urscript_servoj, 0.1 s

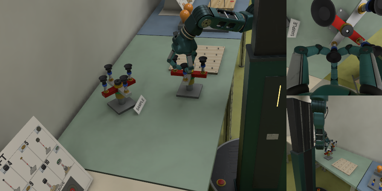R joints -120 5 108 -23 -80 -145, -71 350 153, -1 1 -100, -13 -99 -1, 21, tips 0 -20 135, 16 9 134, -15 9 135. Torso joints 814. Base. Camera -1213 316 877, 79 15 -59, 10 -99 -12
servoj([-2.0901, 0.0954, 1.8800, -0.4086, -1.3911, -2.5345])
rq_move(219)
set_thumb([0.000, -0.020, 0.135])
set_index([0.016, 0.009, 0.134])
set_middle([-0.015, 0.009, 0.135])
set_torso([0.814])
set_base([0.000, 0.000, 0.0000])

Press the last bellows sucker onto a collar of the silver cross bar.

servoj([-2.0843, 0.0965, 1.8451, -0.4047, -1.3698, -2.5293])
rq_move(245)
set_thumb([0.000, -0.012, 0.131])
set_index([0.005, 0.002, 0.127])
set_middle([-0.004, 0.001, 0.127])
